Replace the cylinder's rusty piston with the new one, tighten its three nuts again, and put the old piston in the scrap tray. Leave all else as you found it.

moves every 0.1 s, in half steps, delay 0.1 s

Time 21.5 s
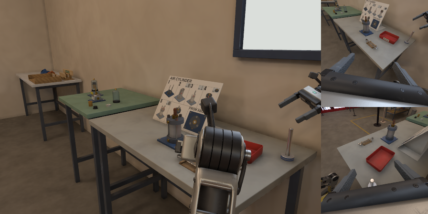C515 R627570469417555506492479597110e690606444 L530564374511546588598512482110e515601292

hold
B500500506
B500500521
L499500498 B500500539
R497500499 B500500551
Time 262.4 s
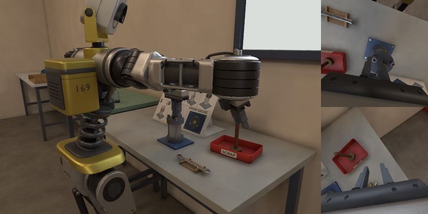C515 R574572442539591511527500404033e541518365 L521583507500600500427500568017e467521554

L500500500500380500504
L500500500500380500500
L499500498500380500500
L500500500500380500500
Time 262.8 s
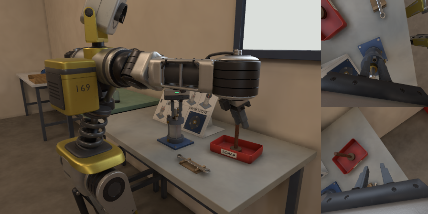C515 R574572442539591511527500404033e541518365 L521583506500600500400500497021e467521554

L500500500500380500500
L500500500500380500500
L500500500502380499500
L500500500502380499500
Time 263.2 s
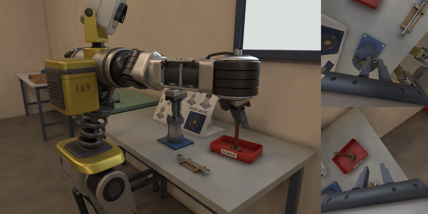C515 R574572442539591511527500404033e541518365 L521583506500600500440500420021e467521554

L500500500500382500500
L500502500500380500500e502494499
L500500500500380500500
L500500500500380500500
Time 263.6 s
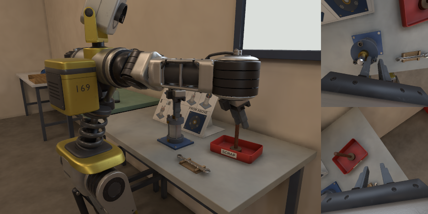C515 R574572442539591511527500404033e541518365 L521584506500600500536500407021e467521554

L498500501500380500500
L500500500500380500500
L502500499500380500500
L500500500500380500500
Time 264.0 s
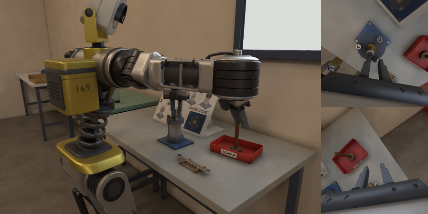C515 R574572442539591511527500404033e541518365 L521583506500600500595500470021e467521554

L500500500500384500500
L500504500500404500500
L500508500500430500500
L500510500500462500500
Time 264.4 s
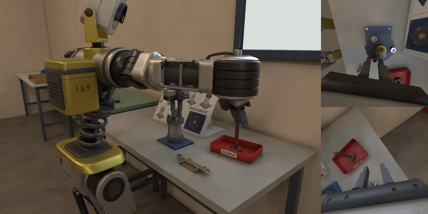C515 R574572442539591511527500404033e541518365 L521584506500600500589500545021e467521554

L500510500
hold
hold
hold
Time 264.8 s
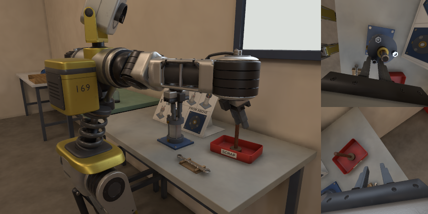C515 R574572442539591511527500404033e541518365 L521586506500600500584500555021e467522554

L500500500500544500494
L500498500500588500500
L499498498500604500500
L499500498500598500485
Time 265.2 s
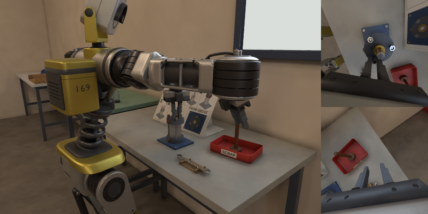C515 R574572442539591511527500404033e541518365 L521585506500600500599500516015e467522554

L500500500500562500500
L500500500500532500500
L500500500500554500500
L500500500500594500500
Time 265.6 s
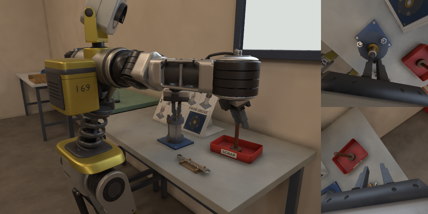C515 R574572442539591511527500404033e541518365 L521585506500600500597500476012e467522554

L500500500500614500500
L500500500500618500500
L500500500500620500500
L500500500500620500500
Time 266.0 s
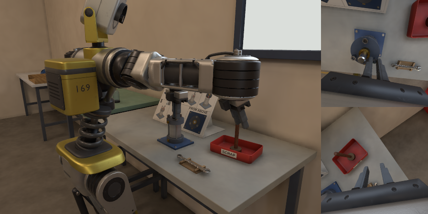C515 R574572442539591511527500404033e541518365 L521585506500600500542500409012e467522554

L500500500500620500500
L500500500500620500500
L502500499500620500500
L502500499500620500500
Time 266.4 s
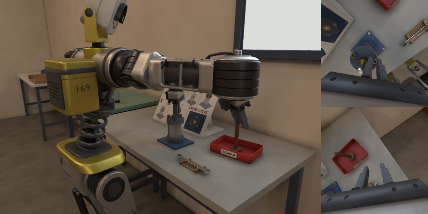C515 R574572442539591511527500404033e541518365 L521585506500600500455500411012e467522554

L502500499500620500500
L500500500498620501500
L499500498498620501500
L499500498500620500500
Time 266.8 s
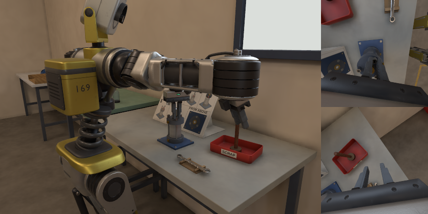C515 R574572442539591511527500404033e541518365 L521586506500600500402500479012e467522554

L499500498500620500500
L499500498498620501500
L499500498498620501500
L499500498500620500500
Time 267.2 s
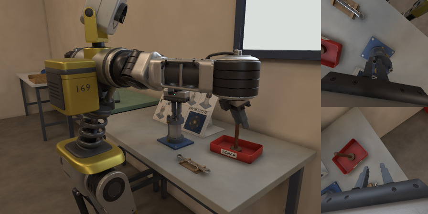C515 R574572442539591511527500404033e541518365 L521586506500600500423500564012e467522554

L499500498500616500500
L499500498500604500510
L499500498500562500505
L498500501501522502500
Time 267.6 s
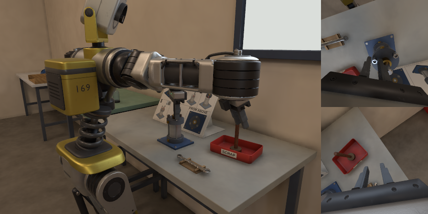C515 R574572442539591511527500404033e541518365 L521586506500600500491500600022e467522554

hold
L501500502500498500500
L500494500500492500500
L500488500500478500500
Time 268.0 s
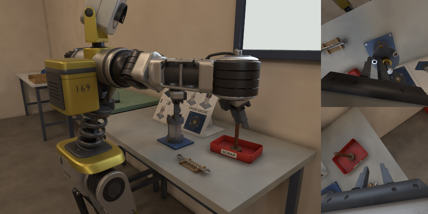C515 R574572442539591511527500404033e541518365 L521586506500600500494500600017e467521554

L500490500500440500500e501488502
L500494500500402500500
L500498500500384500500
L500500500500380500500
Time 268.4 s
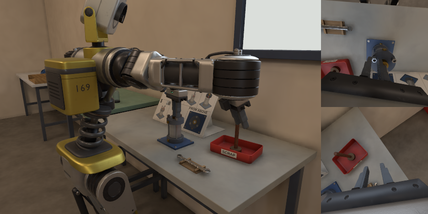C515 R574572442539591511527500404033e541518365 L521584506500600500454500589017e467520554

L500500500500380500500
L500500500500380500504
L500500500500380500500
L500500500500380500500
